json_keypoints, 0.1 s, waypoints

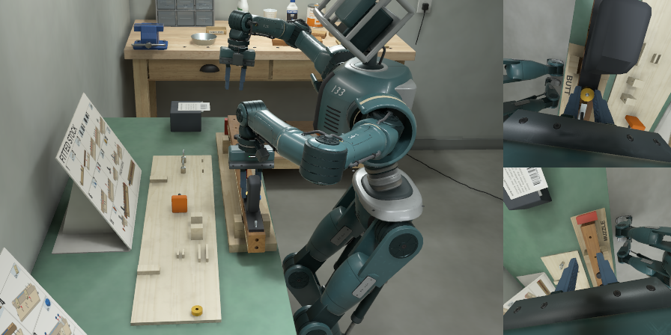R 373 -312 1082, 8 9 -99, -100 1 -8, 35. L 360 214 986, 0 11 -99, 100 0 0, 23. Base. Camera 489 1491 1733, -9 -88 -47, -100 8 3
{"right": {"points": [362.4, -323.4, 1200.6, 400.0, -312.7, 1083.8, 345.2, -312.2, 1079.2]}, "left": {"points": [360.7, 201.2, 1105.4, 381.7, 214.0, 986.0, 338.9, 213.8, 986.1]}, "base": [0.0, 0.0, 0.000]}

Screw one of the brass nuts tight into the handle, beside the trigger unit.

{"right": {"points": [363.8, -321.6, 1200.9, 400.5, -311.8, 1083.8, 345.7, -311.8, 1079.5]}, "left": {"points": [361.3, 201.9, 1105.6, 375.5, 203.2, 984.9, 346.4, 226.5, 987.6]}, "base": [0.4, -0.1, 0.000]}
